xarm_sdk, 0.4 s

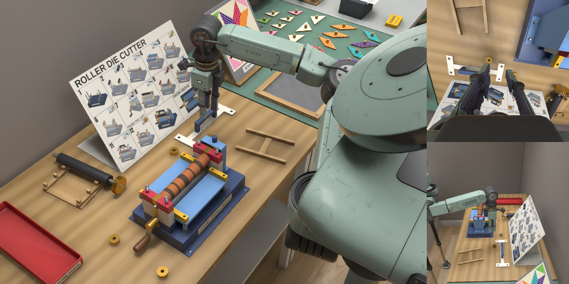R 686 -248 159, 0 -1 -100, -15 99 -1, 32. Base. Camera 58 607 1022, 42 -60 -68, -81 -58 1
arm.set_servo_cartesian([686.4, -248.2, 158.5, -179.7, 0.0, -171.6])
arm.set_gripper_position(227)
base.move(0.0, 0.0, 0.0)

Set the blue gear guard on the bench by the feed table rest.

arm.set_servo_cartesian([641.1, -200.5, 192.3, -180.2, 0.1, -219.5])
base.move(-0.1, -0.1, 0.0)
